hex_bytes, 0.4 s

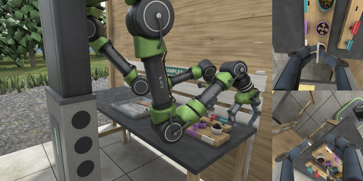R 450 322 690, 0 100 0, -100 0 1, 50, tips 0 -34 145, 12 33 146, -12 33 146. L 412 342 931, -1 100 -2, 81 2 59, 0, tips 0 9 145, 12 -8 146, -12 -7 146. Base. Camera 1320, 0 25 97, 100 1 0

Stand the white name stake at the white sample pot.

8008008008008008009A78008008008008008008008008006B96868E68477FE822FFF800800800800800800800800800800800800
